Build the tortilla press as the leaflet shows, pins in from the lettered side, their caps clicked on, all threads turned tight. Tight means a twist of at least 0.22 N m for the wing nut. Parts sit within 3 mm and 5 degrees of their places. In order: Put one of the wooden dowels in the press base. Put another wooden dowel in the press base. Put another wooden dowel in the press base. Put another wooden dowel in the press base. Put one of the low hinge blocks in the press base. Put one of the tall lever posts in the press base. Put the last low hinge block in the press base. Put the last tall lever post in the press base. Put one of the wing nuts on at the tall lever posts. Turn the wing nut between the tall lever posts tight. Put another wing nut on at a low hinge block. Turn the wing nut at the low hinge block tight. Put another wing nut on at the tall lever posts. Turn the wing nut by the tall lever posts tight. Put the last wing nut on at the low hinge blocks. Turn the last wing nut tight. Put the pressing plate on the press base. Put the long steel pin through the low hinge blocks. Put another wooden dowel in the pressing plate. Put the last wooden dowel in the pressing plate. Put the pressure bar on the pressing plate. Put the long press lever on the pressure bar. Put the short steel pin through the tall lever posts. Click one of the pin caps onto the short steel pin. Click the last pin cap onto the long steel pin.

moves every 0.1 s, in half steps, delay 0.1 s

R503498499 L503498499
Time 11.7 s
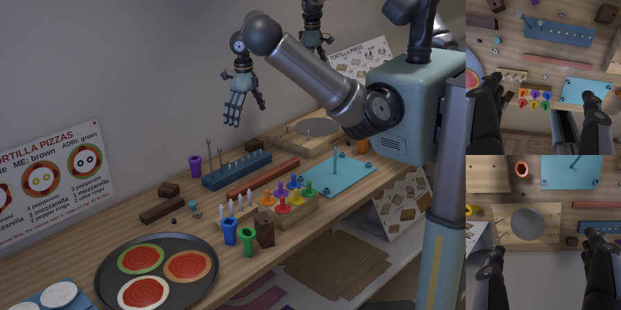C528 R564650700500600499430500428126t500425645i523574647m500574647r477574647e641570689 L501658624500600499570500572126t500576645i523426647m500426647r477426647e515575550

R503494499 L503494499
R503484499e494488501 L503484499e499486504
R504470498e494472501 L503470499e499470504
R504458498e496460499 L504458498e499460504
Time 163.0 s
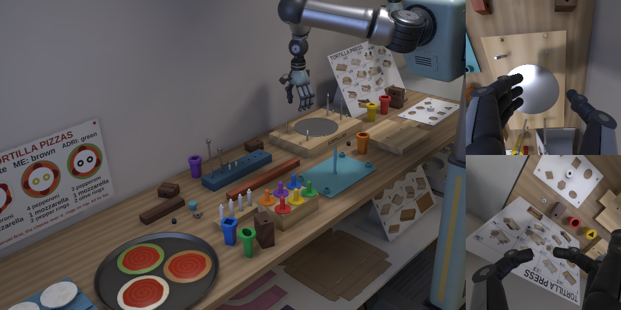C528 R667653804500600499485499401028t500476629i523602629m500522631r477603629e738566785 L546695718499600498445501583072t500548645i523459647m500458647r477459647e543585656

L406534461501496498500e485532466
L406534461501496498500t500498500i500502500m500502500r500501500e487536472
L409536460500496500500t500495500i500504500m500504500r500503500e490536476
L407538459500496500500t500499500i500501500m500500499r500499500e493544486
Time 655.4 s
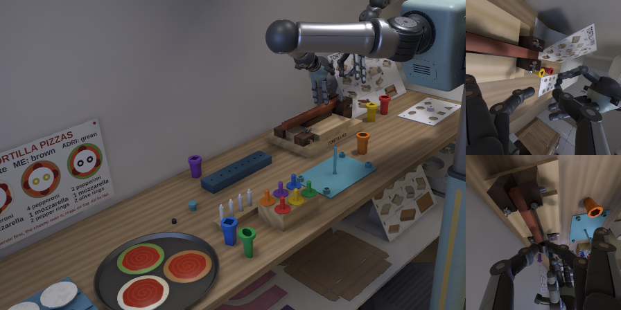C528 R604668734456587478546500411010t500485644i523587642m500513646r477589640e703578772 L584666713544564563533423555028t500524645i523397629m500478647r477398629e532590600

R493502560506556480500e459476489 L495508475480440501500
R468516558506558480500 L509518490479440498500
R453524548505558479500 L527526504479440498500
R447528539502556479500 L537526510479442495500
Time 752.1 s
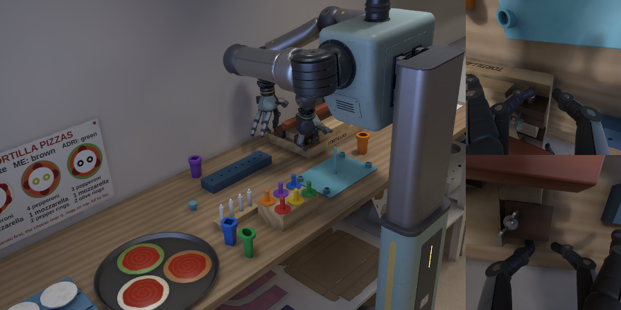C528 R525716713506600495439500421026t500477645i523602629m500520647r477603629e584605698 L559717677508595530425526439027t500523645i523399631m500479646r477398629e499611620

Lm500498502
hold
Rt500506498 L470496523
R524510475 L471496521m500497502
R521510480t500507498 L475496519
R518510483 L480496515
R515508486 L484498513
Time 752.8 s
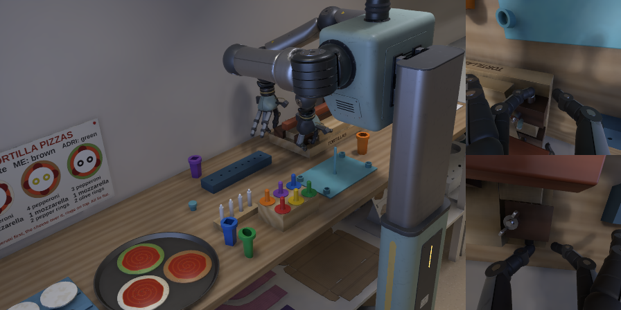C528 R525716713506600495439500421024t500478645i523602629m500520647r477603629e583606698 L559717677508595531425526439028t500523645i523399631m500478647r477398629e499611620

R509506490 L487498508m500498501
R506506492t500505499 L491498506
R502504497 L494498501m500499500
R501502498 L498498499e505498503
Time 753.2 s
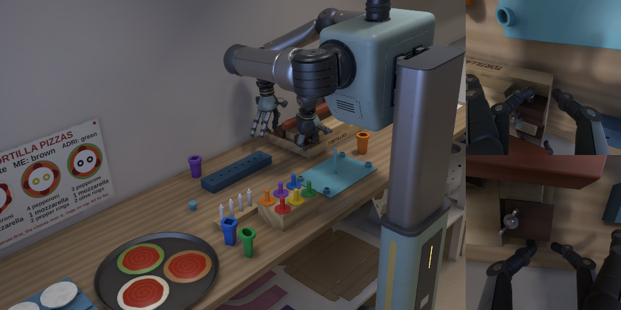C528 R525717714508600494438500421022t500481644i523602629m500520647r477603629e581607696 L559717677506595532426526438029t500523645i523399631m500477648r477398629e499611620

R497500501t500502500 L502498494e503498502
R498498503501502498500t500501500 L506498492m500500499e502502501
R500498507504504498500t500499500 L508498488e502500501
R506496509506506499500t500497501 L511498488m500501499
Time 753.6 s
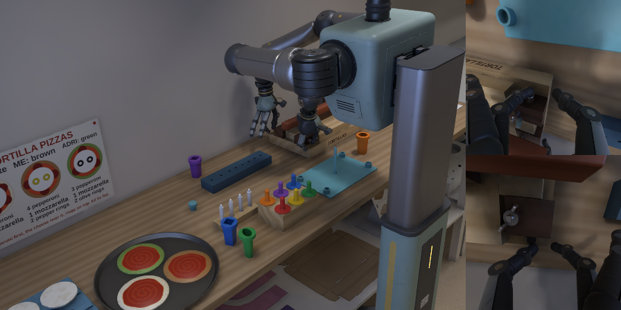C528 R524717715509599494437501422020t500482644i523602629m500520647r477603629e579608695 L559717676505594532427526436029t500523645i523399631m500477647r477398629e499611621

R512496508508506498500t500496501 L509498490
R516496508509506497500 Lm500501500
R514496507508506496500
R511496505509506497500
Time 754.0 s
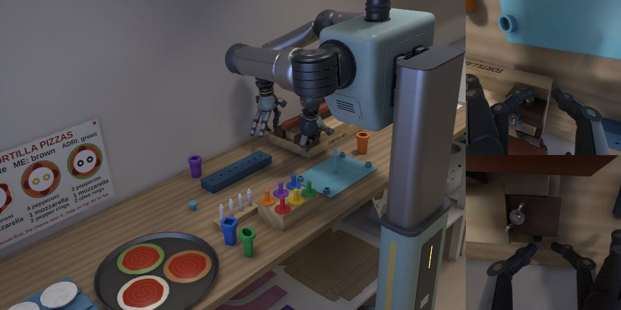C528 R526716718510599499434506425023t500479645i523602629m500520647r477603629e580607695 L561717674505594532427526436028t500523645i523399631m500478646r477398629e500611621

R509498497509508497500
R511498491511508495500
R511500488512508496500
R508500484512508496500
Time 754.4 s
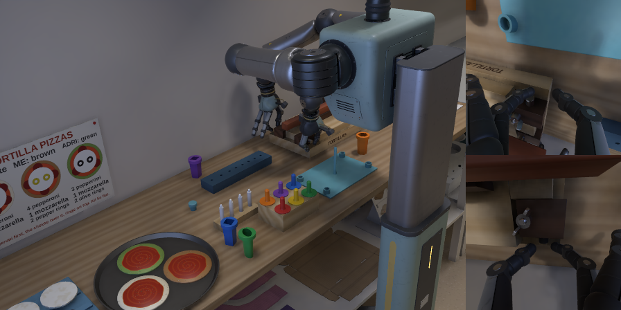C528 R528717718514599505430513430023t500479645i523602629m500520647r477603629e580606696 L560717675505594532427526436028t500523645i523399631m500478647r477398629e500611621

R509498487511508495500
R505498489508506496500
hold
hold
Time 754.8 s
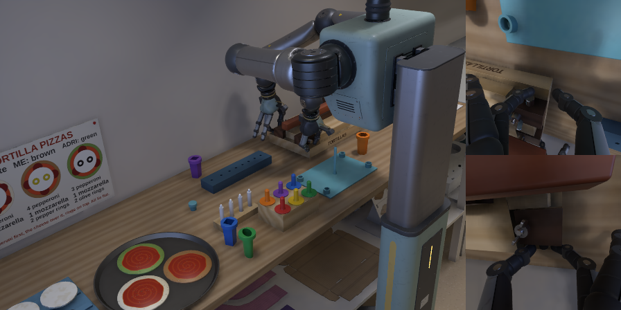C528 R529717716517598512427520435023t500479645i523602629m500520647r477603629e579606695 L560717674505594532427526436028t500523645i523399631m500478647r477398629e500611621

R504498498
hold
hold
hold
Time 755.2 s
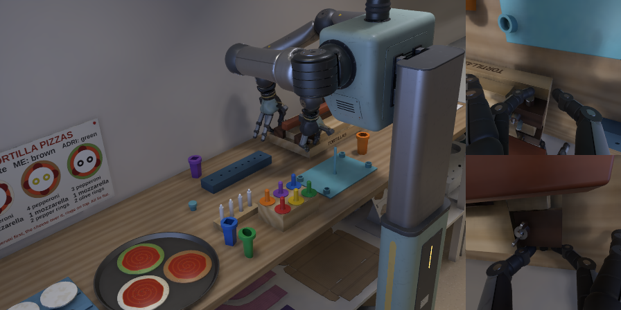C528 R530717716517598511427520435023t500479645i523602629m500520647r477603629e580606695 L561717674505594532427526436028t500523645i523399631m500478646r477398629e500611621

Rt500504500m500497500
Rt500505500m500495500
Rt500505500m500495500
Rt500505500m500495500
Rt500505500m500495500
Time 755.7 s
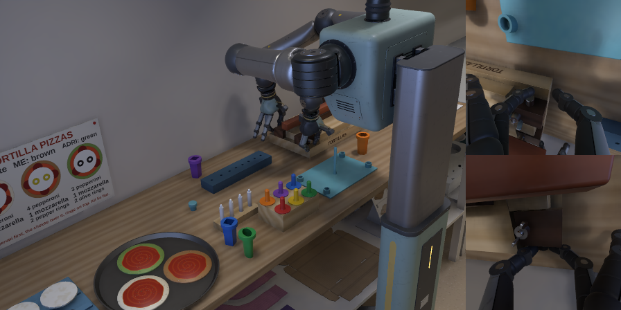C528 R530717716517598511427520435014t500484645i523602629m500515647r477603629e580606695 L561717674505594532427526436028t500523645i523399631m500478647r477398629e500611621

Rt500501500m500499500
Rt500505498i500498502m500490496r500498502
Rt500511495i500496504m500482492r500494505
Rt500514493i500494505m500477489
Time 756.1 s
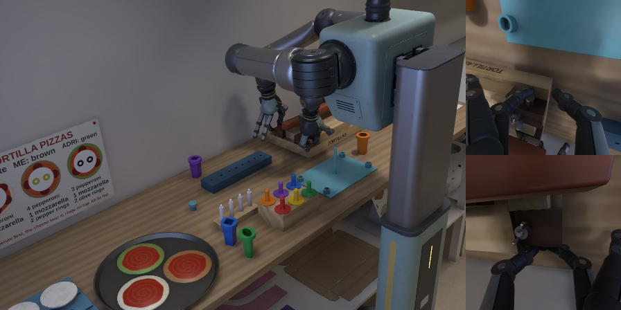C528 R530717716517598511427520435011t500485645i523601630m500514646r477601631e580606695 L561717674505594532427526436028t500523645i523399631m500478647r477398629e500611621

Ri500494505m500479490r500494505
Rt500514494i500494505m500478490r500494505
Ri500494505r500494505
R499498497i500493505m500477489r500493505
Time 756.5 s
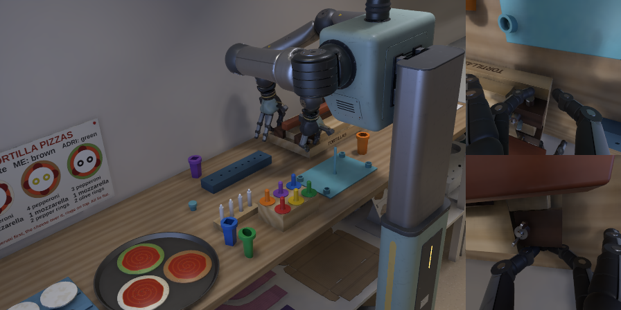C528 R530717716517598511427520435010t500486644i523593637m500514646r477593637e580606695 L561717674505594532427526436028t500523645i523399631m500478646r477398629e500611621

hold
R498498499
Ri500496502r500498501
R500498500i500496502r500498501
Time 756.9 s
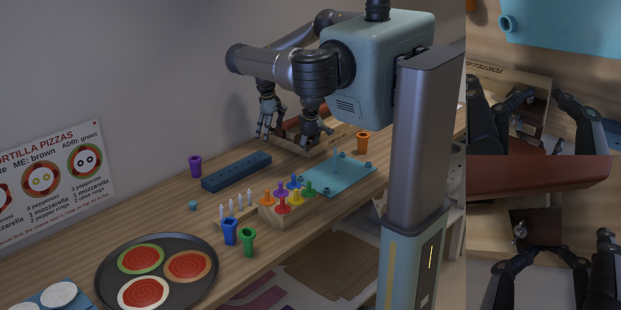C528 R529717716517598511427520435010t500486644i523588640m500513646r477588640e579607695 L561717674505594532427526436028t500523645i523399631m500478647r477398629e500611621

Ri500495503r500497501
Ri500495503r500497502
Rr500496502
Ri500498501r500496502
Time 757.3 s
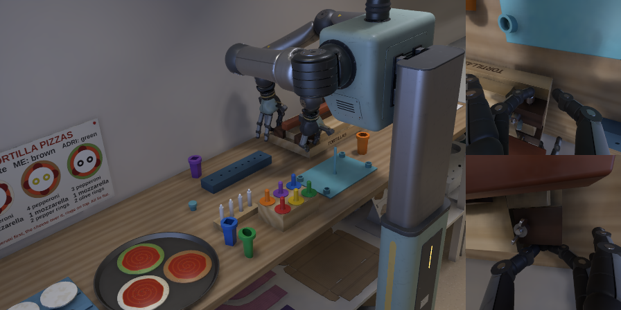C528 R529717717517598511427520435010t500486644i523582644m500513646r477585642e579607695 L561717674505594532427526436028t500523645i523399631m500478646r477398629e500611621

hold
Rr500497501
L498498499
R503498495i500499500r500497501 L497498501
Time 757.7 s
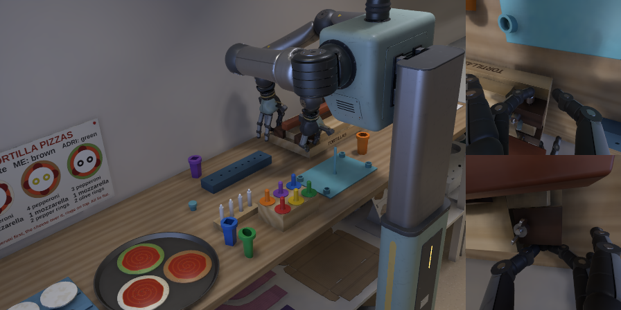C528 R529717717517598511427520435010t500486644i523581644m500513646r477580644e579607695 L560717675505595532427525436028t500523645i523399631m500478646r477398629e500611621

L496498502
R503498495 L496500502
Ri500497501 L496500502
L496498502
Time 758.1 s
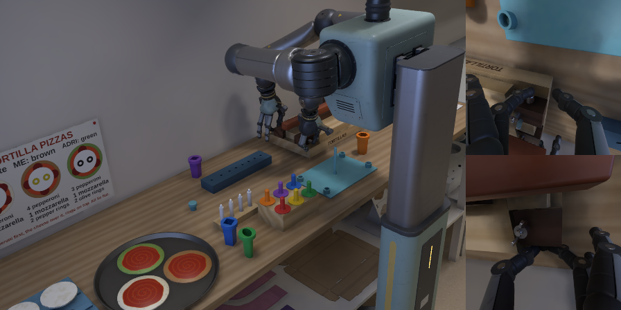C528 R530717716517598511427520435010t500486644i523580644m500513646r477578645e579607695 L560717675505595532427526436028t500523645i523399631m500478646r477398629e500611621

hold
L497498501
hold
hold
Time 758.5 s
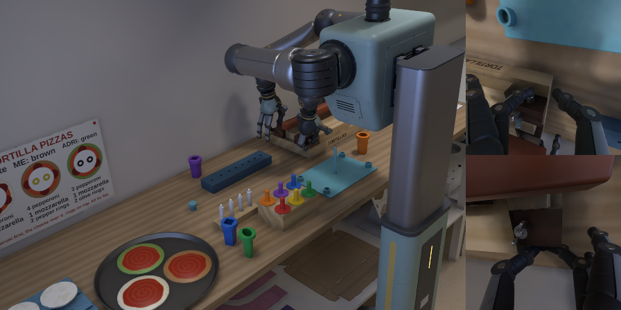C528 R530717716517598511427520435010t500486644i523578645m500513646r477578645e579607695 L559717676505595532427526436028t500523645i523399631m500478646r477398629e499611621

hold
R503498495 L500498500
R504498493 L498498503
L496498502
R503498495
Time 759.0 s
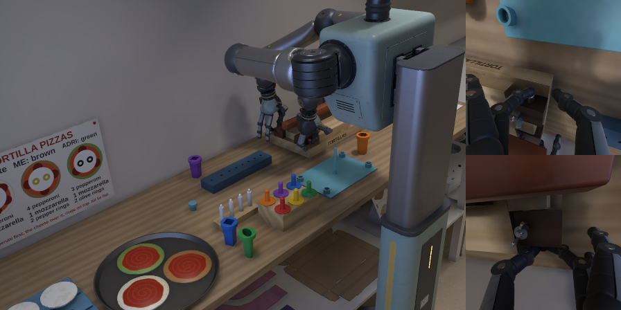C528 R530717716517598512427520435010t500486644i523578645m500513646r477578645e580606695 L559717676505595532427526437028t500523645i523399631m500478646r477398629e499611621

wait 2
R503498495t500507497m500488495 L497498501
Rt500501500m500499500 L498498499
Rt500499500m500501500
hold
R502498497t500499500m500500499 Lm500499501
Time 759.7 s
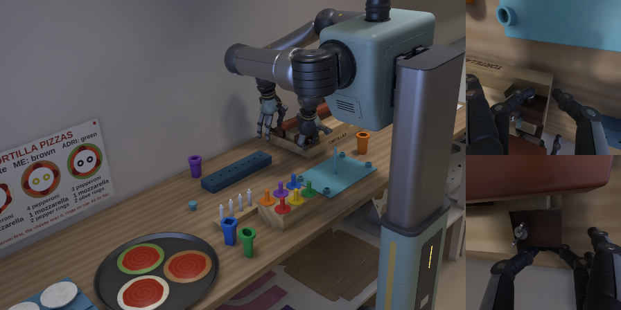C528 R530717716517598511427520435014t500484645i523578645m500516647r477578645e580606695 L559717676505595532427526436028t500523645i523399631m500478646r477398629e499611621

Rt500499500m500500499
Rt500495500i500502499m500504500r500502499
Rt500494500i500512494m500505500r500512494
R498498503496496502500i500514492m500504500r500514492 Lm500499500
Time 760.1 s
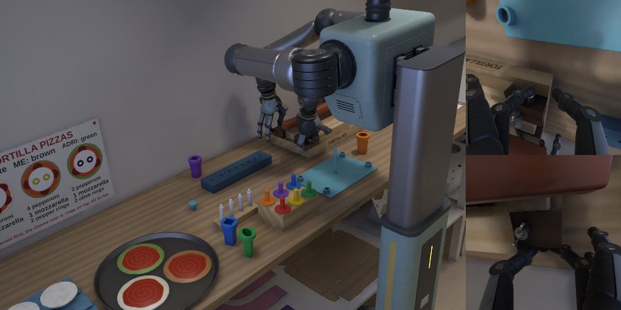C528 R530717716517598511427520435020t500481645i523581644m500519647r477582643e580606695 L559717676505595532427526436028t500523645i523399631m500478647r477398629e499611621

R492496509491492503500t500498500i500514492r500514492
R491496513487490505500t500499500i500513491r500513491
R491496510487490505500i500511492r500510492
R491498506488492507500i500507494
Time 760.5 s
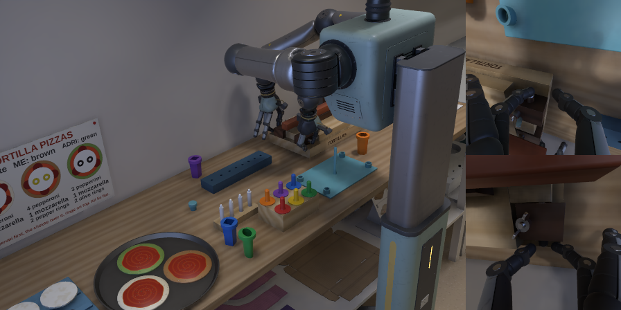C528 R528716718513599504431512429024t500478645i523598633m500520646r477599632e580607696 L559717676505595532427526436028t500523645i523399631m500478647r477398629e499611621

R489498498489492505500r500504497
R490498493491494503500 Lm500499500
R489500488492494504500i500504497
R490502486493494503500i500504496
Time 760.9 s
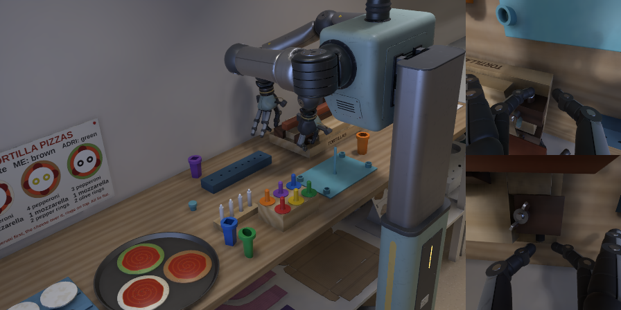C528 R525717718510599497435504425024t500478645i523600632m500521646r477602630e580608695 L559717676505595532427526436028t500523645i523399631m500478647r477398629e499611621

R491502484493494503500i500503497
R493500486493496503500i500501499
R498500489
R501500491
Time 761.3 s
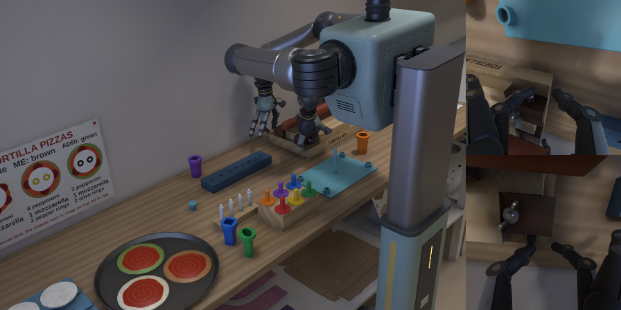C528 R524717715508599493437500423024t500478645i523603629m500521646r477603629e579609694 L559717676505595532427526436028t500523645i523399631m500478647r477398629e499611621

R504498491500498500500
R506498492
R506498494
hold
